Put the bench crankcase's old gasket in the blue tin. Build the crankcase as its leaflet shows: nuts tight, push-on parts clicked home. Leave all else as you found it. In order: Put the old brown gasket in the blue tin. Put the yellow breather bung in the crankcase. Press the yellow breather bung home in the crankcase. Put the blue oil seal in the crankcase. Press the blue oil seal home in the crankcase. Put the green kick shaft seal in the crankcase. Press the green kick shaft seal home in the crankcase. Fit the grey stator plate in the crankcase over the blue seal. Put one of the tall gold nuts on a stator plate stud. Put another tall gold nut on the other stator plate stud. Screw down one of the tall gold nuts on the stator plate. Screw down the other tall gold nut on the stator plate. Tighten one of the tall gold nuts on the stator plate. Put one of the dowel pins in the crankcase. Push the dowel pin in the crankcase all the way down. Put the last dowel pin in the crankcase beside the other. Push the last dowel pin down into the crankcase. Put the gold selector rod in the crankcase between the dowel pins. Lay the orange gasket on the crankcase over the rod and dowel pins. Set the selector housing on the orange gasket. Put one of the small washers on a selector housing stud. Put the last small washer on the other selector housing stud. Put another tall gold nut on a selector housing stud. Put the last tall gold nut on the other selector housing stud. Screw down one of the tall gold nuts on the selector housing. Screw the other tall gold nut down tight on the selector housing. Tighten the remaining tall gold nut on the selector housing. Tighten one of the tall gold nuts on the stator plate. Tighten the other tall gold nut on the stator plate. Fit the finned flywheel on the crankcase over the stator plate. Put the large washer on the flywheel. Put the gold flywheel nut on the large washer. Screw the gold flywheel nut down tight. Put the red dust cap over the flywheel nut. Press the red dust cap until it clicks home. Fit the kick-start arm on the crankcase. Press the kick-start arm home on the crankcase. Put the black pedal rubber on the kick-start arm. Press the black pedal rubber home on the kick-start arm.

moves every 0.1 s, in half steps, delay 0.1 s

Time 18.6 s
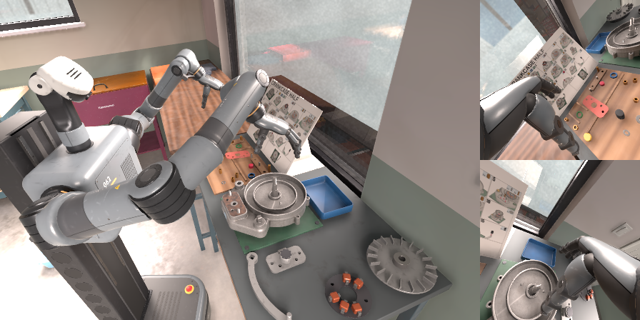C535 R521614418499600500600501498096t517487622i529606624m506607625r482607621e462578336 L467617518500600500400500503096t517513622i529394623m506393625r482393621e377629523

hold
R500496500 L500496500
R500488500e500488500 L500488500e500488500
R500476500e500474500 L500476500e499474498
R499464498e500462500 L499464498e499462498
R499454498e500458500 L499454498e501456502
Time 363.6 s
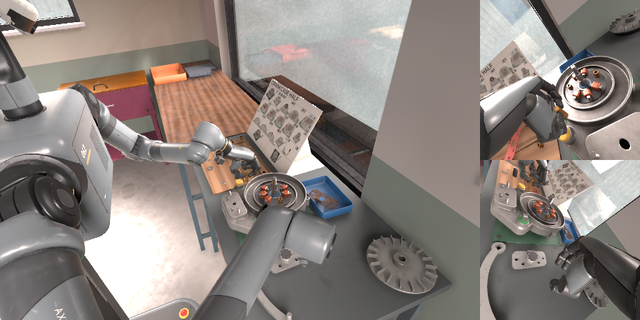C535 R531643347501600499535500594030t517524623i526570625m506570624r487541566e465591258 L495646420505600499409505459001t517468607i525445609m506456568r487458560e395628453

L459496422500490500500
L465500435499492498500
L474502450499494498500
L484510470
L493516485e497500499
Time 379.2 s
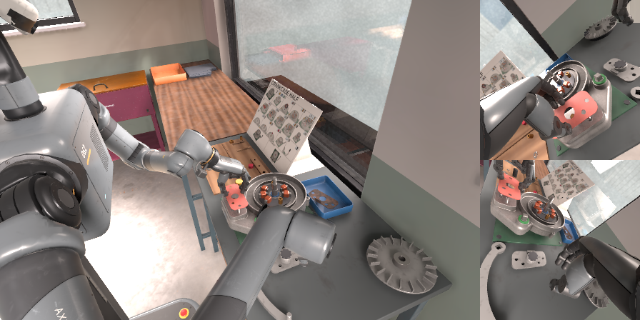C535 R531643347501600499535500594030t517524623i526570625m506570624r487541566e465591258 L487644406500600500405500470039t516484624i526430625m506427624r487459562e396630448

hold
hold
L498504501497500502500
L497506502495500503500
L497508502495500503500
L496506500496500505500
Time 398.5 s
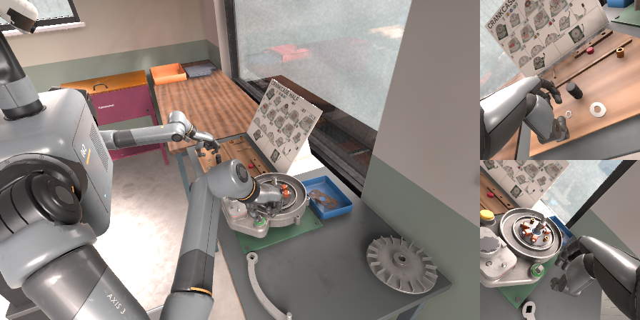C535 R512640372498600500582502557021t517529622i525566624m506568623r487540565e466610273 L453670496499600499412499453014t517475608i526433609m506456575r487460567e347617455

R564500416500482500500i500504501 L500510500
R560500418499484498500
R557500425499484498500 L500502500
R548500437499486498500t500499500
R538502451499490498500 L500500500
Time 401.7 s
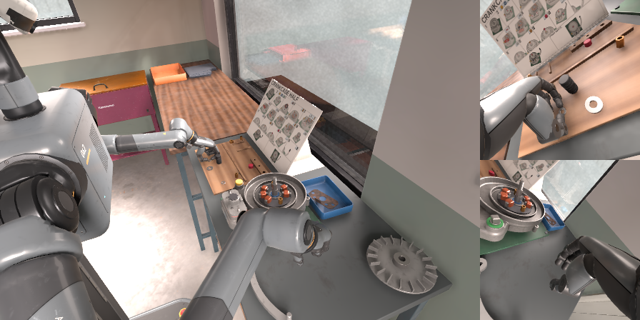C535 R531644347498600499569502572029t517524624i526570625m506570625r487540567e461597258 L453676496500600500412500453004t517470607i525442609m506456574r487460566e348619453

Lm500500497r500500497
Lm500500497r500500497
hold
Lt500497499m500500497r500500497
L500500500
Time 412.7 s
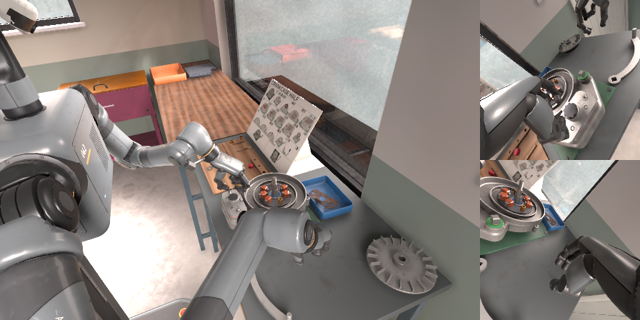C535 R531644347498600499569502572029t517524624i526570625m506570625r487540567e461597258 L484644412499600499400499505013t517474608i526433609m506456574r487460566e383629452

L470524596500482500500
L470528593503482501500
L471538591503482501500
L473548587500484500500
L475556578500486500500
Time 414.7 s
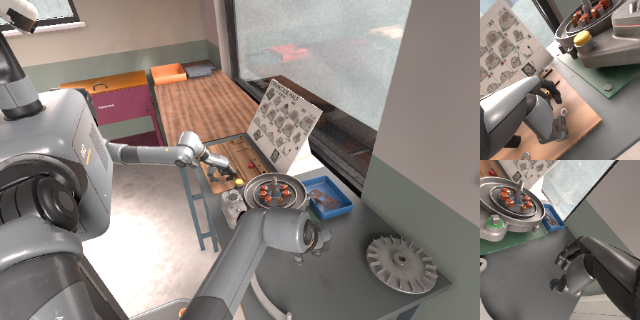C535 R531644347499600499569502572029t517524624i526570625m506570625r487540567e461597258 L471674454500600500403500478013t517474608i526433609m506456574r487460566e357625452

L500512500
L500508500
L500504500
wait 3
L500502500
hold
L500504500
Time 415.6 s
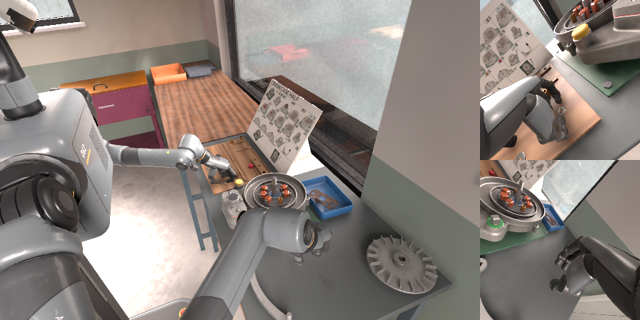C535 R531643347499600499569502572029t517524624i526570625m506570625r487540567e461597258 L471676454500600500403500477013t517475607i526433609m506456574r487460566e358625451

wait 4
Lt500495500i500504500
L500502500
Li500505500
Li500504500
Li500504500
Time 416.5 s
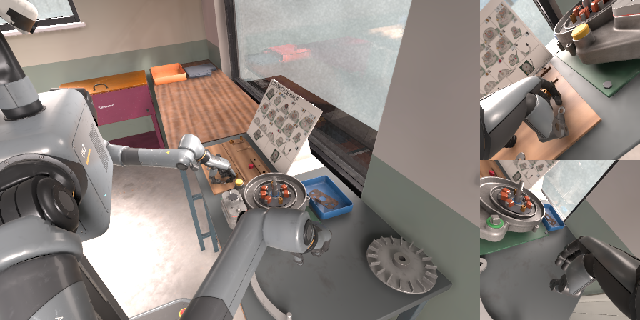C535 R531644347498600499569502572029t517524624i526570625m506570625r487540567e461597258 L471676454500600500403500477006t517470607i525438608m506456574r487460566e358625451

Lt500499500i500504500
Lt500498500i500504500
L500504500t500497500i500504500
Lt500501500i500500501
Lt500499499i500501499m500500499
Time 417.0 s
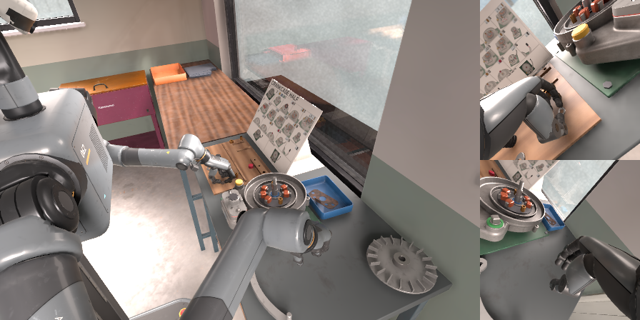C535 R531643347499600499569502572029t517524624i526570625m506570625r487540567e461597258 L471675454500600500403500477003t517469607i525441609m506456574r487460566e358625451

L500502500t501498499i500502498m500500497r500500497
Lt501497499i500503499
Lm500500497r500500497
Lm500500497r500500497
Lm500500497
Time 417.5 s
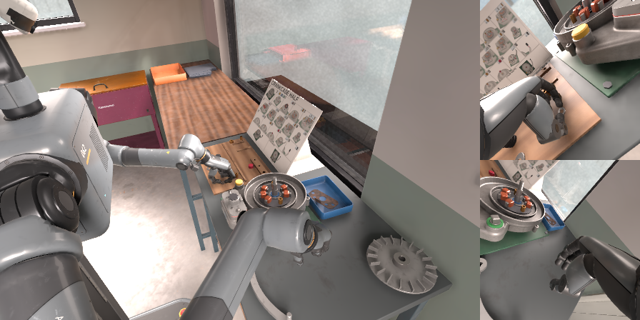C535 R531644347498600499569502572029t517524624i526570625m506570625r487540567e461597258 L471676454500600499403500477004t517469607i525442609m506456571r487460563e358625451

hold
L498502501m500500498r500499498
L498498501
L500492500
L500484500
L500482500
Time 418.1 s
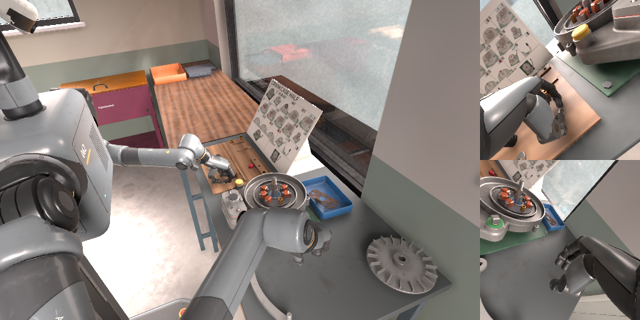C535 R531644347498600499569502572029t517524624i526570625m506570625r487540567e461597258 L471674454500600500403500477004t517469607i525442609m506456568r487459560e358625451

L501480497
L501474494
L505468485500496500500
L509464469500490500500
L512460450500486500500
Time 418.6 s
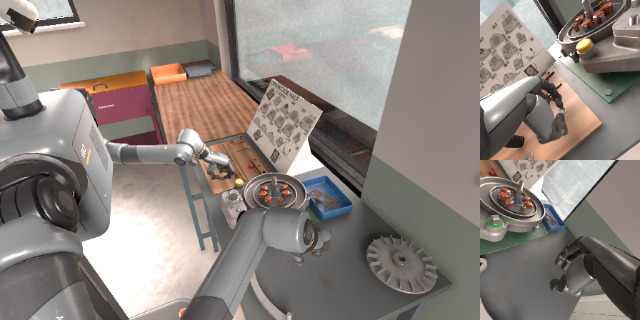C535 R531644347499600499569502572029t517524624i526570625m506570625r487540567e461597258 L472667452500600499403500475004t517469607i525442609m506456568r487459560e359626450

L515450437500482500500
L519442427500480500500
L521442419500478500500
L521448416500476500500
L521456416498476501500
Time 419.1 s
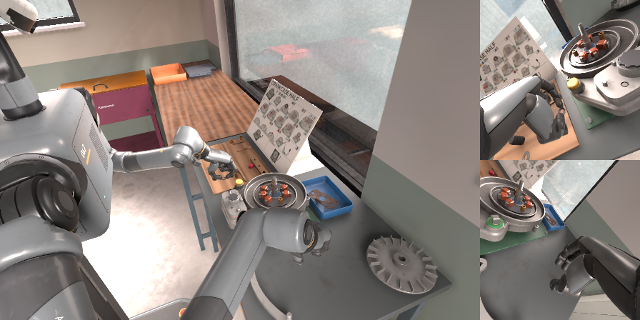C535 R531644347499600498569502572029t517524624i526570625m506570625r487540567e461597258 L477653433501600500410501457004t518469607i525442609m506456568r487459560e372634440

L519466425498480501500
L516476438498484501500
L511490453501488502500
L507504470500492500500
L503512486
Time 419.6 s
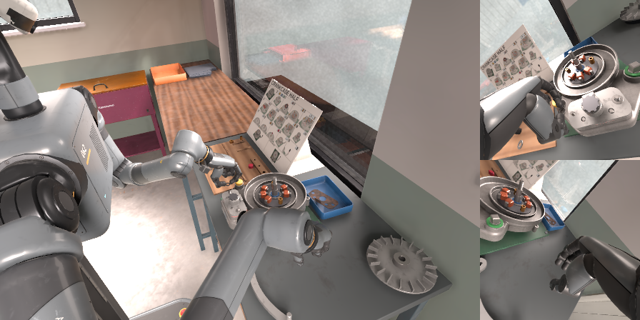C535 R532644347498600499569502572029t517524624i526570625m506570625r487540567e461597258 L481646415500600500418500443004t518469607i525442609m506456568r487459560e385637431

L501512497498498501500
L500510500
hold
hold
hold
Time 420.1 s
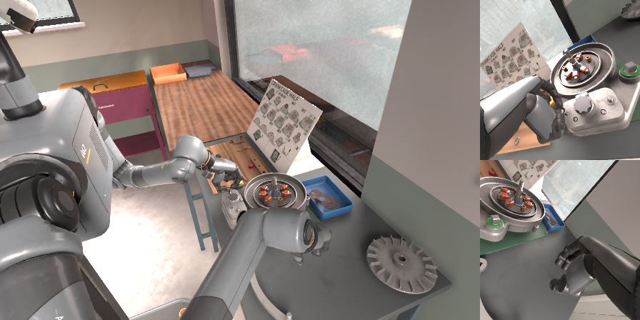C535 R531644347498600499569502572029t517524624i526570625m506570625r487540567e461597258 L482648414500600499419499442004t518469607i525442609m506456568r487459560e385638430

L500502500
L501506502
L501510502
L500510500503500501500
L500508500
L502506499
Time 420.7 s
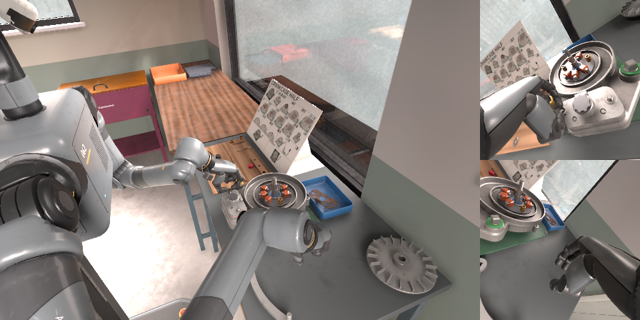C535 R531644347498600499569502572029t517524624i526570625m506570625r487540567e461597258 L482650415500600500419500442004t518469607i525442609m506456568r487459560e384637430

L500508500e500498507
L500508500
L500508500
L500508500
L500506500
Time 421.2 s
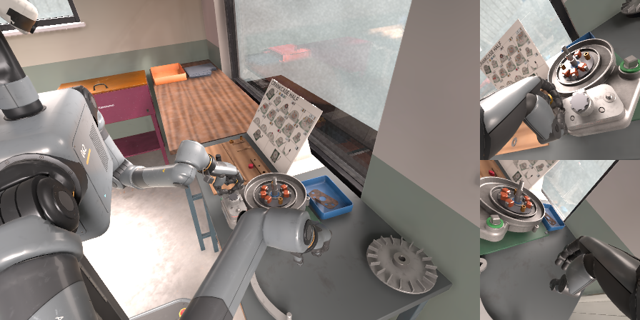C535 R531644347498600499569502572029t517524624i526570625m506570625r487540567e461597258 L482653415500600500419500442004t518469607i525442609m506456568r487459560e383637431

hold
hold
Lt500498500
Lt500499500i500501500
Lt500501500i500499500
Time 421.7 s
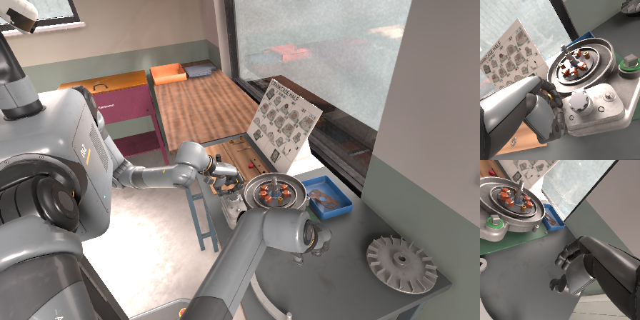C535 R531644347498600499569502572029t517524624i526570625m506570625r487540567e461597258 L482653414500600500419500442004t517469607i525442609m506456568r487459560e383637431

Lt500502500i500498500
Lt500503500i500497500
Lt500504500i500496500
Lt500504500
Li500497501
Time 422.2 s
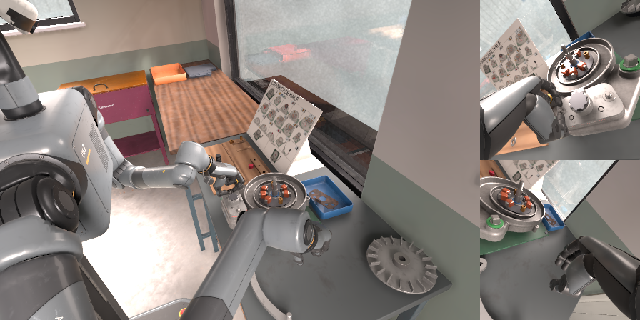C535 R531644347498600499569502572029t517524624i526570625m506570625r487540567e461597258 L482653414500600500419500442009t517473607i525439608m506456568r487459560e383637431

Lt500501500i500497501
hold
Lt500498500
Li500498501
L500500500
L500492500
L500482500i500499501
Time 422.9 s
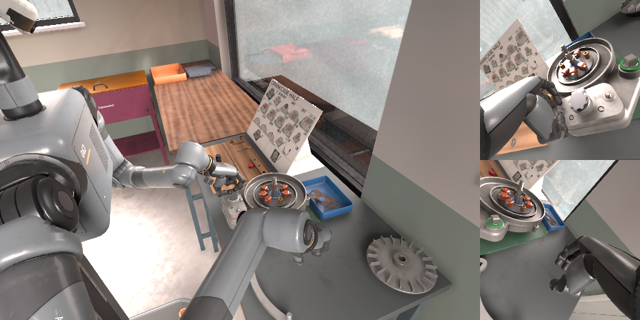C535 R531644347499600499569502572029t517524624i526570625m506570625r487540567e461597258 L482653414500600500419500442009t518472607i525436609m506456568r487459560e384637431

L500478500i500499500m500500502r500500502
L500482500m500500505r500501504
Li500500499m500500506r500501505
Lr500501504
L500500500m500500503r500500503
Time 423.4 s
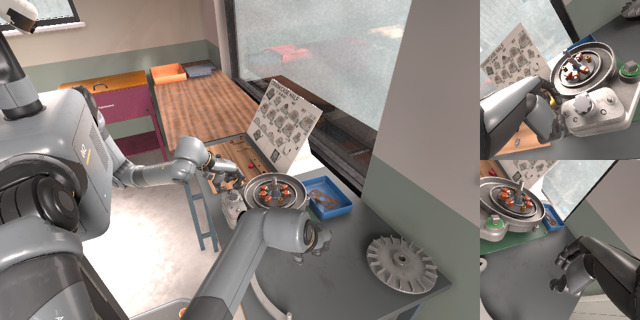C535 R531644347498600499569502572029t517524624i526570625m506570625r487540567e461597258 L482649415500600500419500442009t518472607i526435609m506456573r487460564e385637431

hold
L500498500t500502500i500498500
L500496504500504500500t500502501r500500501
L501494509500510500500
L502496518500516500500
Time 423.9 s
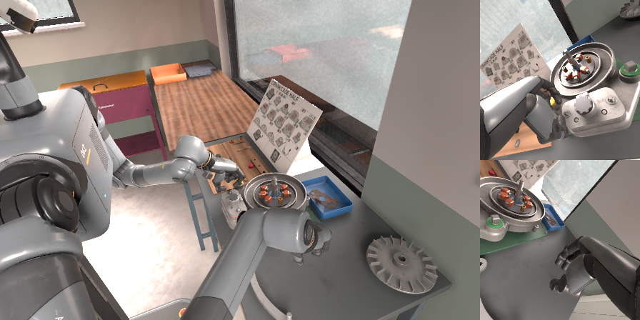C535 R531644347498600499569502572029t517524624i526570625m506570625r487540567e461597258 L482648415500600500417500445012t517474608i526434609m506456575r487460567e385637432

L501500525498522501500
L502502529498528501500
L502502534500532500500
L503502536500534500500
L503502536499536498500e480480548
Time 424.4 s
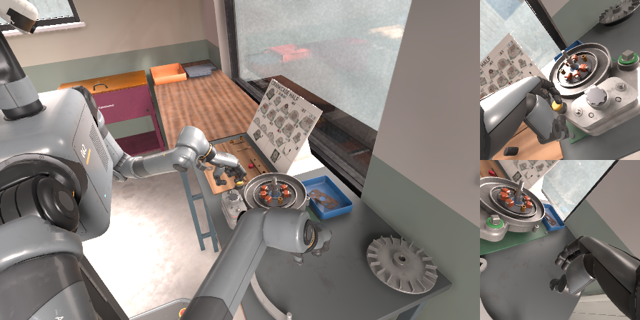C535 R531644347498600499569502572029t517524624i526570625m506570625r487540567e461597258 L483649424499600500405499469012t517474608i526434609m506456575r487460567e380634441

L504502537499536498500
L502502538500536500500
L503502536500536500500
L503502536500534500500
L504504537500534500500
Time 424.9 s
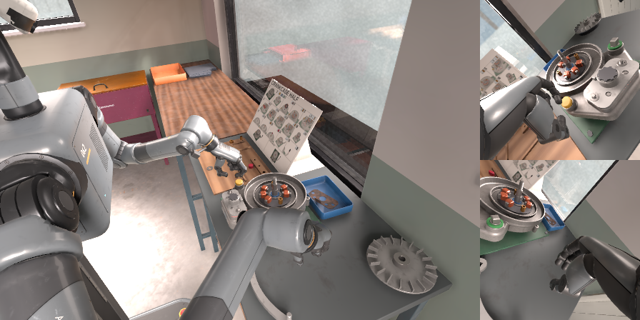C535 R531644347498600499569502572029t517524624i526570625m506570625r487540567e461597258 L483650434499600500400499503012t517474608i526434609m506456575r487460567e376628453

L504508537499536498500
L504514537499536498500
L503518536500536500500
L503522536500536500500
L503524536500534500500
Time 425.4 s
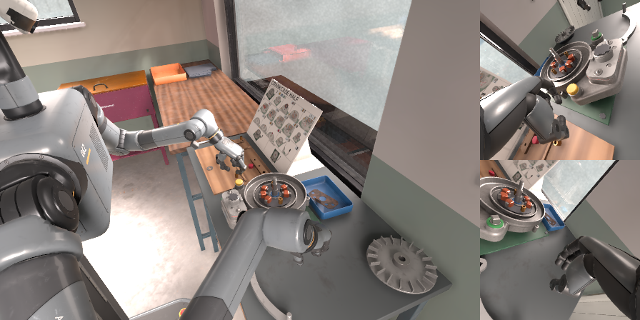C535 R531644347499600499569502572029t517524624i526570625m506570625r487540567e461597258 L484654444499600500407499537012t517474608i526434609m506456575r487460567e376621463

L503524536500534500500
L503524536500536500500
L504524537500536500500
L503524536500536500500
L502522534500534500500
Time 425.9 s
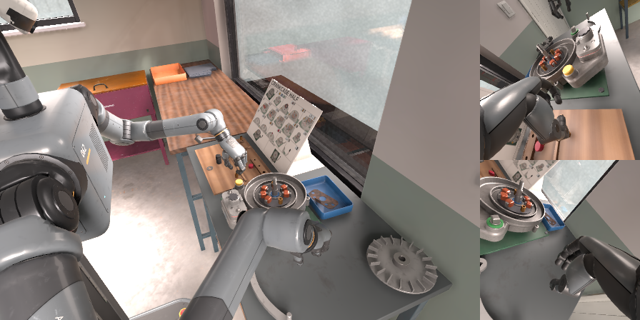C535 R531644347499600499569502572029t517524624i526570625m506570625r487540567e461597258 L485661454499600501425499566012t517474608i526434609m506456575r487460567e381615470

L503520531500532500500
L502518527500526500500
L501518521500520500500
L500520512500512500500
L501520506500506500500
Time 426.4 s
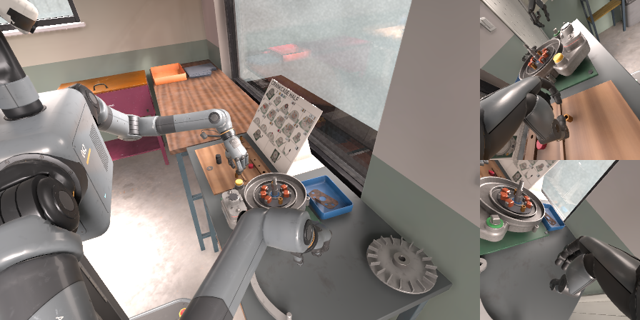C535 R531644347498600499569502572029t517524624i526570625m506570625r487540567e461597258 L486666461500600501441499581012t517474608i526434609m506456575r487460567e387613471

L499518503
L500512500
hold
hold
L498500501
L500510504
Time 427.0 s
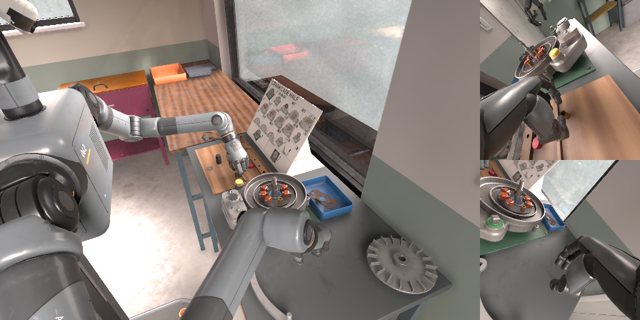C535 R531644347498600499569502572029t517524624i526570625m506570625r487540567e461597258 L486669461500600501442499582012t517474608i526434609m506456575r487460567e387614471

L500518507501498502500
L500520504
L501518502
L500512500
L500508500
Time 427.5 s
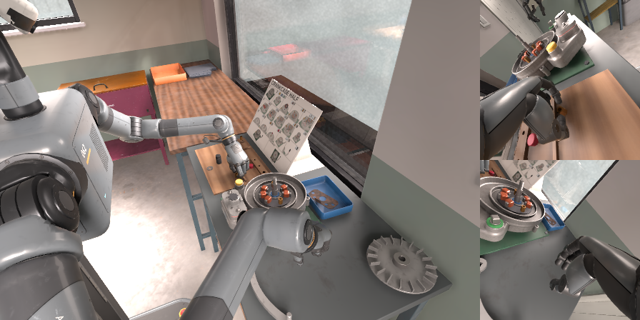C535 R531644347498600499569502572029t517524624i526570625m506570625r487540567e461597258 L486674462499600501441498581012t517474608i526434609m506456575r487460567e388615470

hold
hold
hold
Lt500495500i500504501
hold
Li500505500
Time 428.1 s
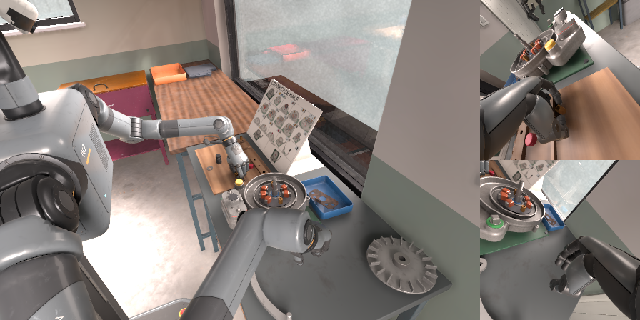C535 R531644347498600499569502572029t517524624i526570625m506570625r487540567e461597258 L486674462499600501441498581008t517471608i525436609m506456575r487460567e388615470

Li500506500
Li500506500
Lt500499500i500505500
Lt500498500
Lt500500499i500502499r500500499
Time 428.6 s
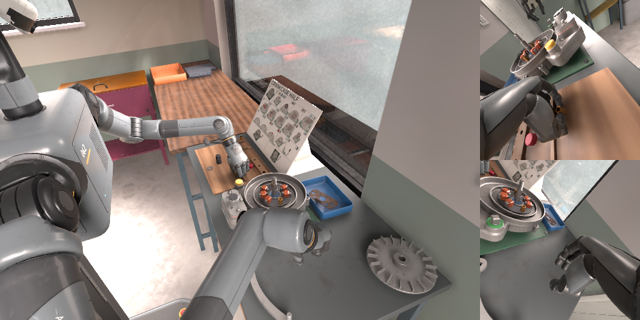C535 R531644347498600499569502572029t517524624i526570625m506570625r487540567e461597258 L486674462499600501441498581003t517469608i525443610m506456575r487460567e388615470

Lt500499498i500503498m500500497r500500497
hold
Lt501496499i500504499m500500497r500500497
Lm500500497r500500497
Li500503499m500500497r500500497
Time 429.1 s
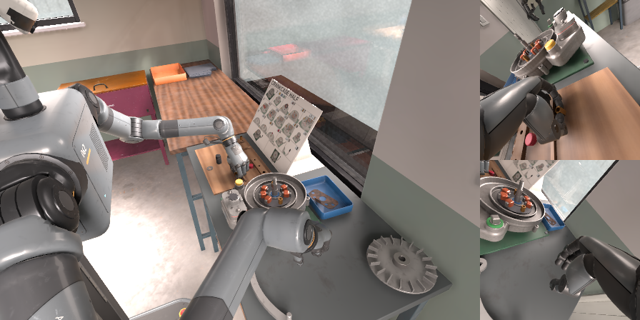C535 R531644347498600499569502572029t517524624i526570625m506570625r487540567e461597258 L486674462499600501441498581002t517469607i525444609m506456571r487460563e388615470

Lm500500497
Lm500500497r500499498
L499492498
L500480496500498500500
L499466487500492500500
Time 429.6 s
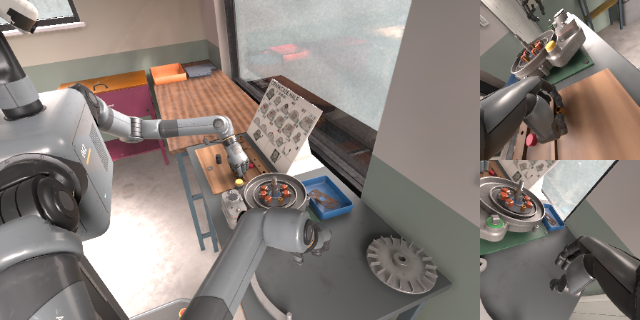C535 R532644347498600499569502572029t517524624i526570625m506570625r487540567e461597258 L486672462499600501441499581002t517468608i525444609m506456567r487459560e388615470

L499454472500486500500
L502444457500478500500
L502434442500472500500
L501430433500468500500
L503434428500464500500
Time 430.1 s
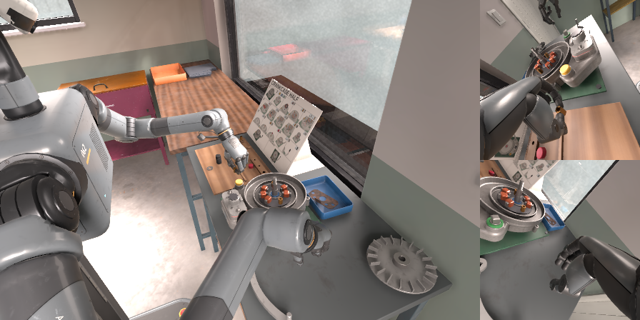C535 R531644347498600499569502572029t517524624i526570625m506570625r487540567e461597258 L487656449499600501425498566002t517468608i525444609m506456567r487459560e382615470

L503448425500462500500
L503464425498462501500
L503478425497462499500e509534464
L503484425499462498500e513538457
L503486425500464500500e519536455
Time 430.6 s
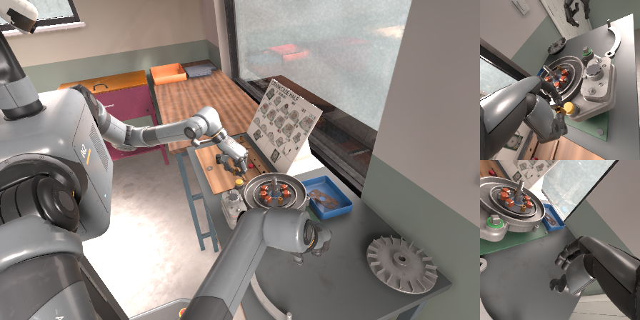C535 R531644347498600498569502572029t517524624i526570625m506570625r487540567e461597258 L487646428499600500406499535002t517468608i525444609m506456567r487459560e383622462

L504486427500464500500
L504488427500462500500
L504492427500462500500
L503494428500464500500
L502498431500466500500
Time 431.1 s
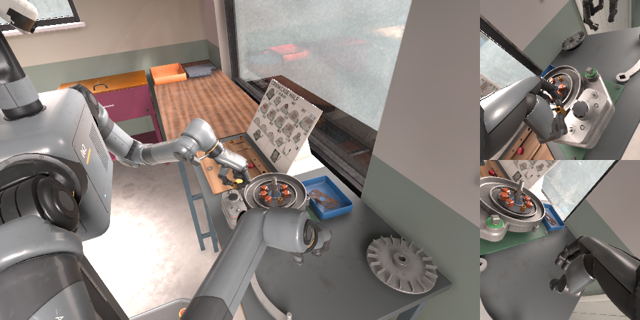C535 R531644347498600498569502572029t517524624i526570625m506570625r487540567e461597258 L489643408499600499400499500002t517468608i525444609m506456567r487459560e392631448

L503500437500468500500
L503502447500474500500
L500508462500482500500
L501516478500488500500
L500518488
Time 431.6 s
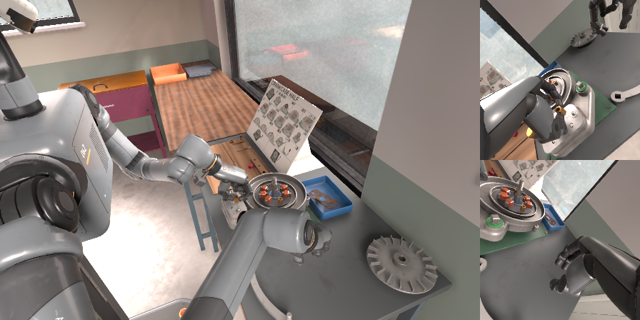C535 R532644347498600499569502572029t517524624i526570625m506570625r487540567e461597258 L489645395499600499402499478002t517468608i525444609m506456567r487459560e398634437

L500516496
L500510500500500500500
hold
hold
hold
L500502500
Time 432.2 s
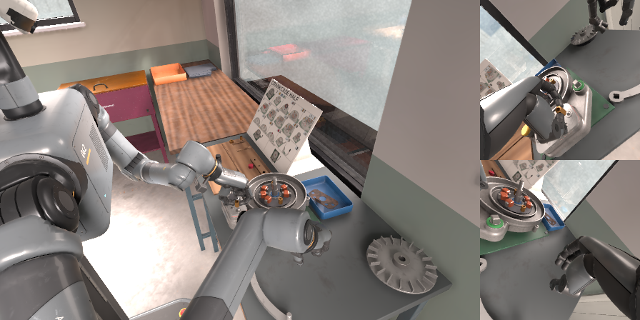C535 R531644347498600499569502572029t517524624i526570625m506570625r487540567e461597258 L489647394499600499403499478002t517468608i525444609m506456567r487459560e397634437

L502506496
L504508495
L502506496
L499504498
L500506500
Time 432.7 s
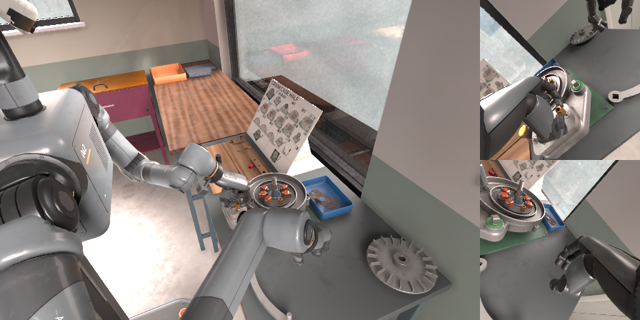C535 R532644347498600499569502572029t517524624i526570625m506570625r487540567e461597258 L490649393499600499403499478002t517468608i525444609m506456567r487459560e397634437

L500506500
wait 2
Lt501498499i500502499
Lt500499500i500501500
Lt500501500i500499500
Lt500502500i500498500
Lt500503500i500497500
Lt500503500i500497500
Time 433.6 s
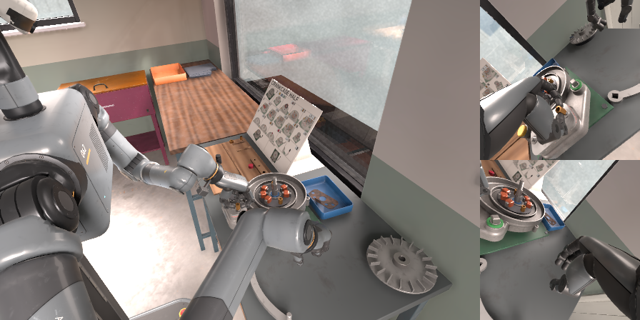C535 R531644347498600499569502572029t517524624i526570625m506570625r487540567e461597258 L490650393499600499403499478005t517470608i525442609m506456567r487459560e397634437

Li500496500m500500501r500500501
L500500500t500499500m500500504r500501503
Lt500498500m500500506r500501505
Li500499500m500500506r500501505
hold
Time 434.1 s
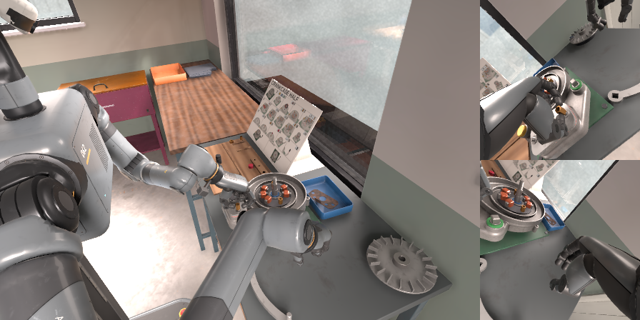C535 R531644347498600499569502572029t517524624i526570625m506570625r487540567e461597258 L490650393499600499403499478007t517471608i525438609m506456573r487460564e397634437

Lt500499500m500500502r500500502
L500494500
L498484501
L500476500
L500474500
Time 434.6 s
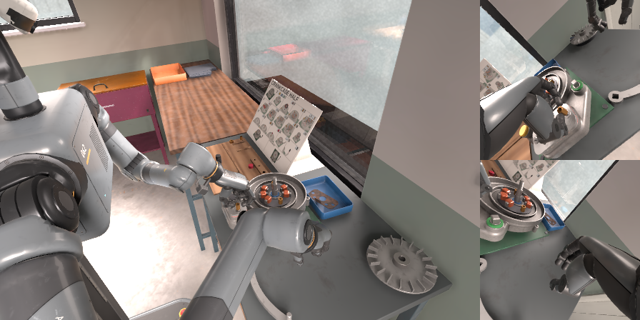C535 R531644347498600499569502572029t517524624i526570625m506570625r487540567e461597258 L490647394499600499403499478006t517470608i525438609m506456574r487460566e398634436

L500478500
hold
hold
hold
L500490507t500504500i500496500
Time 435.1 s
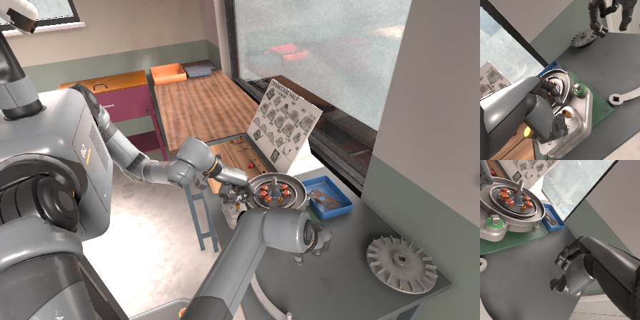C535 R531644347498600499569502572029t517524624i526570625m506570625r487540567e461597258 L490644393499600499403499478006t517470608i525438609m506456574r487460566e399634436

L500484519
L499490540
L499500564
L499504583502502499500
L499508597e460488550
